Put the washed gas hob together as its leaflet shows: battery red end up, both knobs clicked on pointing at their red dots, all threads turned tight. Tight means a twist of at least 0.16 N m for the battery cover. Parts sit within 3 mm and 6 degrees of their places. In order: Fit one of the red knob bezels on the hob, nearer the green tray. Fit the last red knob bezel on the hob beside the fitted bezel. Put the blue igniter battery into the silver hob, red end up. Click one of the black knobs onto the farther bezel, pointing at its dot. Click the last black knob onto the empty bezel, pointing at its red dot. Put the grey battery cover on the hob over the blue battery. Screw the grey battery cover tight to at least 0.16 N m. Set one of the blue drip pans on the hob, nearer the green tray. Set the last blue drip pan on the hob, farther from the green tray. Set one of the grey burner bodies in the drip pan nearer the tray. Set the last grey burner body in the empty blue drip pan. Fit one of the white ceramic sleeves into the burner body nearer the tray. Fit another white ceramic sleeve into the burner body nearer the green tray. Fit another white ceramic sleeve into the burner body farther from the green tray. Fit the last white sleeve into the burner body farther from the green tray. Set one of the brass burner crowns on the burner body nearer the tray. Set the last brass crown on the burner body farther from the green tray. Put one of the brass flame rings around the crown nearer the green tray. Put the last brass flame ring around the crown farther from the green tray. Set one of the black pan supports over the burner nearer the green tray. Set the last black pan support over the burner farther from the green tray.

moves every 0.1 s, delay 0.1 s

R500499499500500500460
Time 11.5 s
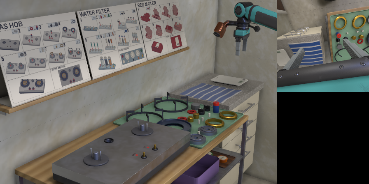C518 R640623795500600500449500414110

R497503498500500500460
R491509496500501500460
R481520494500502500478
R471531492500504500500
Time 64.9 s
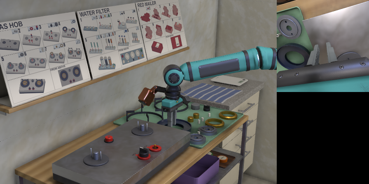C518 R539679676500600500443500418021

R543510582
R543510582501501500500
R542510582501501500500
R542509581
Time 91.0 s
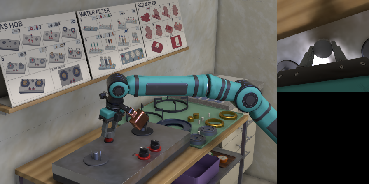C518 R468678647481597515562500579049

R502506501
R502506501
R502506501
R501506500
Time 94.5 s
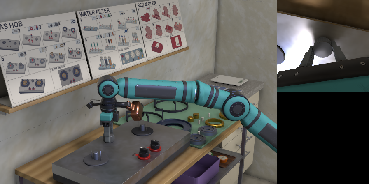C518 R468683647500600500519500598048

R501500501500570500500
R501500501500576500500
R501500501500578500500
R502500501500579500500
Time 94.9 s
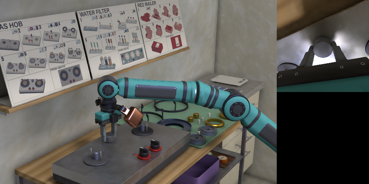C518 R468683647500600500575500566048

R502500501500579500500
R502500502500579500500
R502500502499579500500
R502500502499579501500
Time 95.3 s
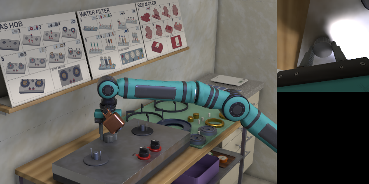C518 R468683647500600500598500479048

R502500502499579501500
R502500501499579501500
R502500501499579501500
R503500501499579501500
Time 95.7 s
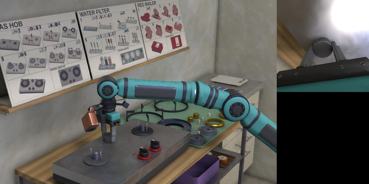C518 R468683647500600500559500419048

R503500501499579501500
R503500501499579501500
R503500501500579501500
R503500501500579501500
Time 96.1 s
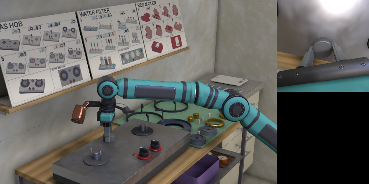C518 R468683647500600500480500402048

R503500501500579501500
R502500501500579501500
R502500501500579501500
R502500500500579501500
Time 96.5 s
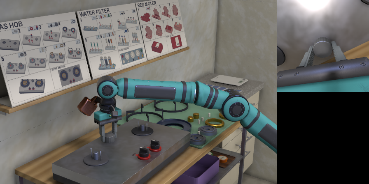C518 R468683647500600500414500449048

R502500500500579501500
R502500500500579501500
R502500500500577501500
R502500500500575501500
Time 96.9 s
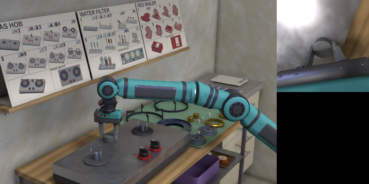C518 R468684647500600500404500529048

R502500500500565501500
R501500500500553501500
R501500500500536501500
R501500501500521501500
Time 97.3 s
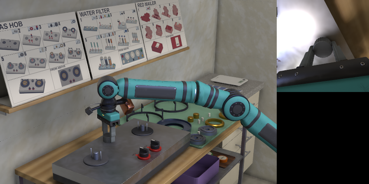C518 R468684647500600500452500588048

hold
hold
hold
hold
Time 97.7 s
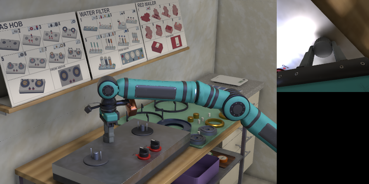C518 R468684647500600500464500593048

R501498500500500500500
hold
hold
hold
R501498501500500500511
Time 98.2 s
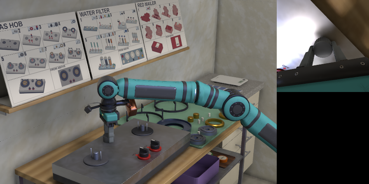C518 R468684647500600500464500593048

hold
hold
R502498500500493501500
R502498500500482501500
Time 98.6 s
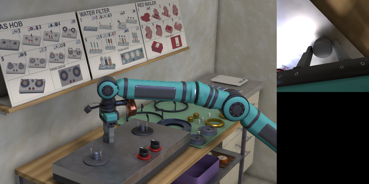C518 R468684647500600500464500593059

R502498500500464501500
R502498500501446500500
R501498500501433500500
R501498500501426500500
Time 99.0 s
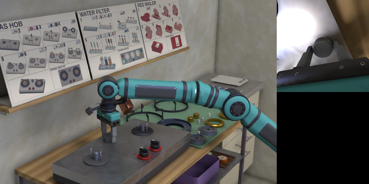C518 R468684647500600500432500573059

R501498500500423501500
R502498500500422501500
R502498501500422501500
R502498501500422501500
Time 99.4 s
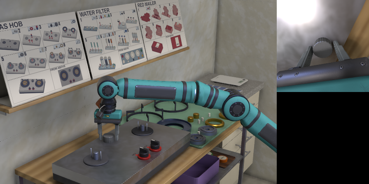C518 R468684647500600500400500501059

R501498500501422500500
R501498500500421500500
R501498500500421500500
R502498501500421500500
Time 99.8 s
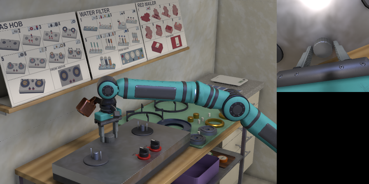C518 R468684647500600500432500426059

R502498501500422501500
R502498500500422501500
R501498500500422500500
R501498500500422500500
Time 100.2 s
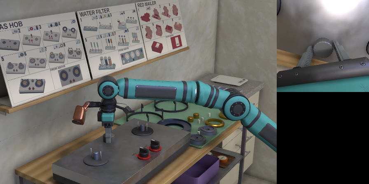C518 R468684647499600500509501400059

R501499501500422500500
R502498501500422500500
R502498501500428500500
R502498500500437499500
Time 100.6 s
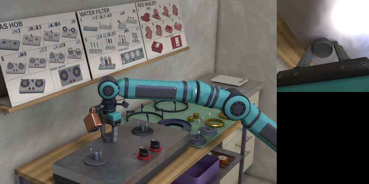C518 R468684647499600500580501440059

R501499500500449499500
R501499500500461499500
R501498500500473500500
R502498500
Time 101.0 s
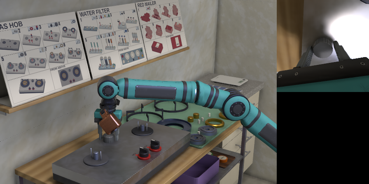C518 R468684647500600500600500490059

hold
hold
hold
hold
R501498501500500500460
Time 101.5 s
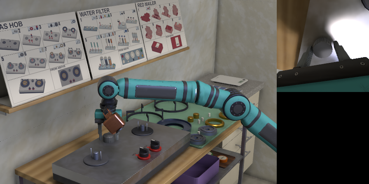C518 R468684647499600500600501500059

R501498501500500500460
R502498501500500500460
R502498501500500500490
R502498501500503500490
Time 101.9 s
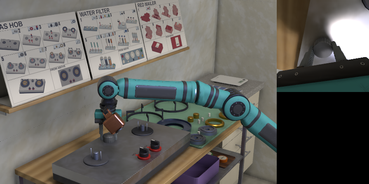C518 R468684647499600500600501500048

R502499500500513500490
R502500500500527500500
R502500500500546500500
R502500501500561500500
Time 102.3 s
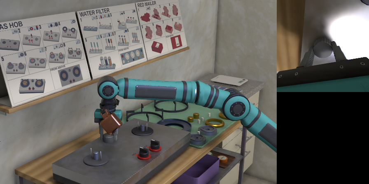C518 R468684647499600500599501484048

R502500501499572500500
R502500501499576500500
R502500501499578500500
R502500501499579500500
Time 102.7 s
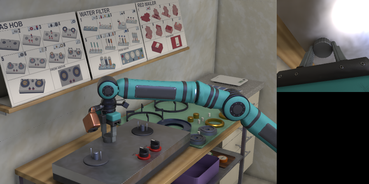C518 R468684647500600500563500422048

R502500500499579501500
R502500500499579501500
R502500501499579501500
R502500501499579501500
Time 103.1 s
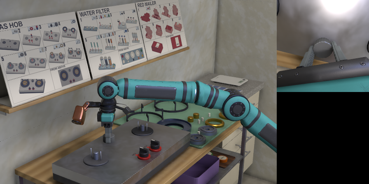C518 R468684647500600500485500401048

R502500501499579501500
R502500501499579501500
R502500501499579501500
R502500501500577501500
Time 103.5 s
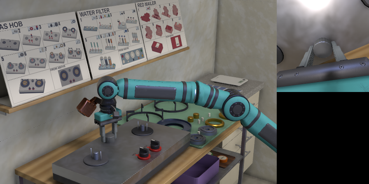C518 R468684647500600500417500444048

R502500501500568501500
R502500501500556501500
R502500501500543501500
R502500501500535501500
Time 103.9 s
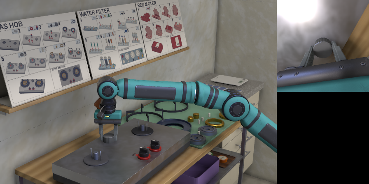C518 R468684647500600500401500511048

R502500501500530501500
R502500501500526501500
R502500501500519501500
hold
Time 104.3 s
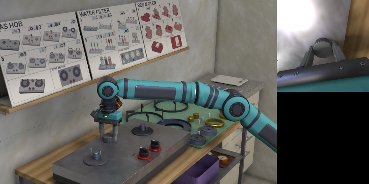C518 R468684647500600500409500541048

hold
hold
hold
R502498500500500500500
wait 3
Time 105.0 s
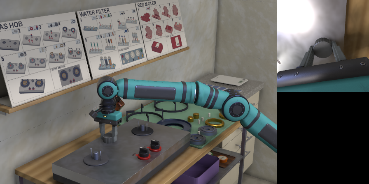C518 R468684647500600500411500546048

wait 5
R502498500500500500510
hold
hold
hold
hold
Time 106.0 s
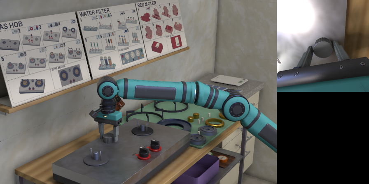C518 R468684647500600500411500546058

hold
R501492501498501502500
R501485501496502504500
R503477502492503506500
R507473504489503508500
R513474509487502508500
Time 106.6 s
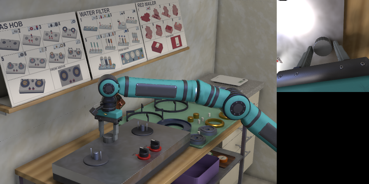C518 R468681647498600497412499548058

R522475516488500507500
R533479524492498504500
R543482531497495502500
R554486539502493500500
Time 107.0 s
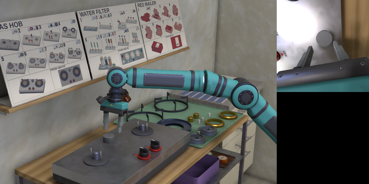C518 R473674650490598484412499548058

R561488546505490498500
R567491551508488497500
R569493556509487496500
R569495558510486496500
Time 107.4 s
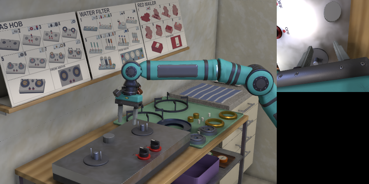C518 R490671663492599486408499540058

R568497560509485497500
R568502560508485497500
R569507559507485498500
R570513554506486498500
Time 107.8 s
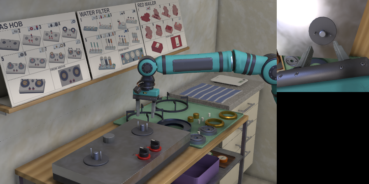C518 R510670681497600495403498526058

R571518550505487499500
R573523545503488499500
R573527542502489500500
R573530539501490500500
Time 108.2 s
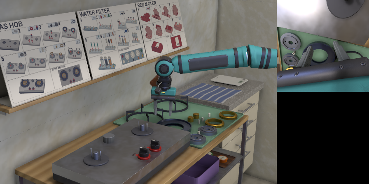C518 R531675697499600499401499511058

R570532538501492500500
R564532537500493500500
R556531536500494500500
R546528535500495500500
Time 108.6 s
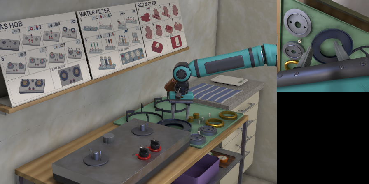C518 R552685709498600500400498502058

R536525533
R525520528501498500500
R517517522
R509511514
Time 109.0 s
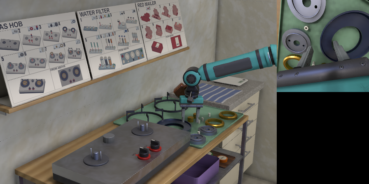C518 R565694719498600499400498497058

R505506508
hold
hold
hold
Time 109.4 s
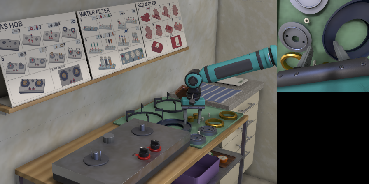C518 R567697722498600500400498497058

hold
hold
hold
R500499499
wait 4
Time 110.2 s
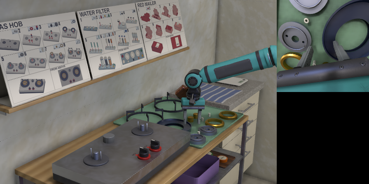C518 R567697722498600500400498497058

R500503501500499499460
R499507503500498498460
R499510503500498498466
R500510502
R501507501
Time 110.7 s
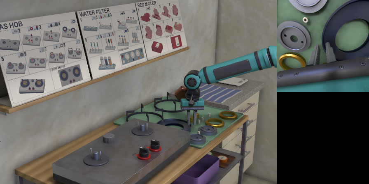C518 R566699723500600500400500495016

hold
hold
hold
hold
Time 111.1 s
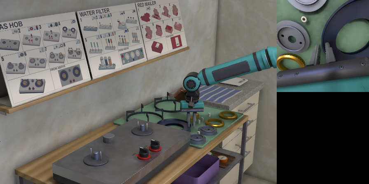C518 R566701723500600500400500495016

R501499500500500500485
hold
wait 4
R500490499
R499480498
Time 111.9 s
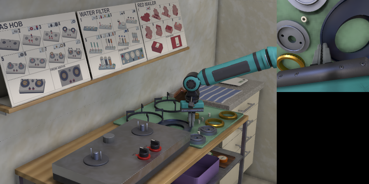C518 R566701723501600500400501495003

R497466495
R493455490500500501500
R485447482
R477443472500499501500
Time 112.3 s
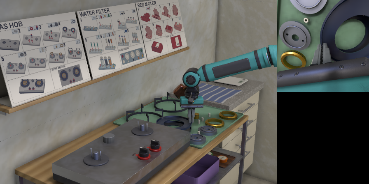C518 R565693722501600500400501495003

R467446461500497500500
R459452452500496500500
R452461444500496500500
R448469440499496501500
